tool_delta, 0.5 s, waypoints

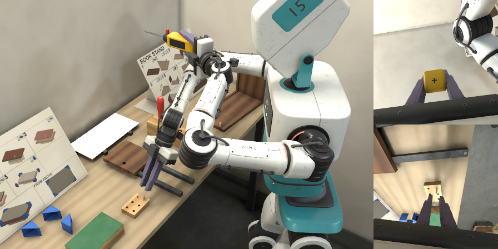R -141 1060 1082, -37 87 -33, 67 0 -74, 19. L -9 627 1339, -44 1 90, 1 100 0, 42. Base. Camera 1947, 0 59 81, 100 0 0

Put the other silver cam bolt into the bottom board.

R508500539499500500500 L500499500500500500490 B500500500
